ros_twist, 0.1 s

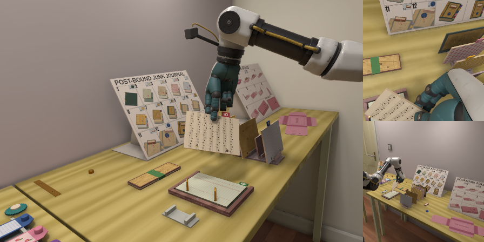R 565 -218 944, -2 54 -84, 41 -76 -50, 0, tips 15 41 124, 24 52 126, 6 54 125, -10 42 56, -22 42 51. Base. Camera 437 377 1092, 33 -91 -25, -94 -32 -5

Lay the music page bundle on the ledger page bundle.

twist: {linear: {x: -0.022, y: 0.020, z: -0.052}, angular: {x: 0.38, y: 0.14, z: -0.57}}
gripper: {position: 0.000}
thumb: {thumb_x: 0.000, thumb_y: 0.000, thumb_z: 0.000}
index: {index_x: 0.000, index_y: 0.000, index_z: 0.000}
middle: {middle_x: 0.000, middle_y: 0.000, middle_z: 0.000}
ring: {ring_x: 0.000, ring_y: 0.000, ring_z: 0.000}
little: {little_x: 0.000, little_y: 0.000, little_z: 0.000}
cmd_vel: {linear: {x: 0.000, y: 0.000}, angular: {z: 0.00}}
